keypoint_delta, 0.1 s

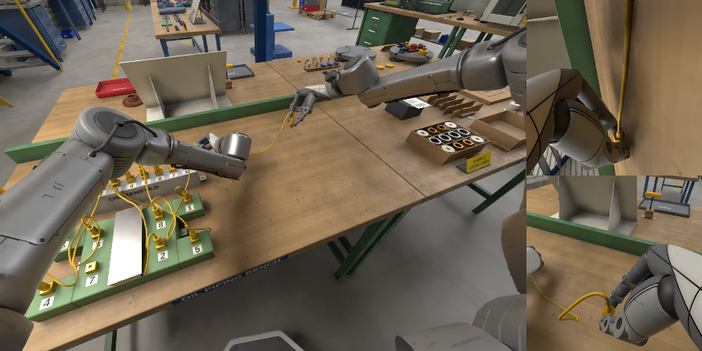R 105 381 633, -46 86 -23, -46 0 89, 2, tips 16 37 134, 19 62 136, 7 49 68, -11 47 60. L -257 523 608, -85 51 -9, 10 1 -99, 5, tips 16 -34 135, 17 -64 137, 7 -47 81, -11 -44 72. Base. Head -9 46. Camera 534, 0 72 69, 100 0 0

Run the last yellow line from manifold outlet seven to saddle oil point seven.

R500500501497500503502501495t505519493i502481492m500500499r500500500 L499504499500501505501501495t501490498i502513497m500500499r500500500 B500500500
